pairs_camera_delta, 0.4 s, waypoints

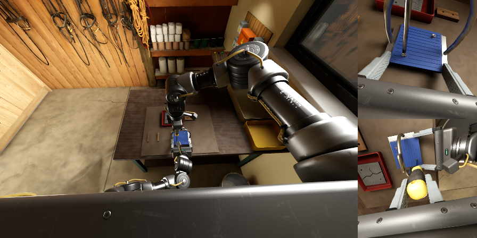R -12 54 695, 0 57 82, 11 82 -57, 32. L 15 167 838, -4 -35 94, 100 -4 2, 101. Base. Head -2 55. Camera 819, 0 -57 -82

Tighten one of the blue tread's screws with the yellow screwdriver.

R: position x=+1 y=-2 z=+1 rotation rx=+0.4 ry=-30.6 rz=-44.4 grip=-32 | L: position x=+0 y=+0 z=+0 rotation rx=+0.2 ry=+0.0 rz=+0.0 grip=-10 | base forward=+0 left=+0 turn_left=+0.0
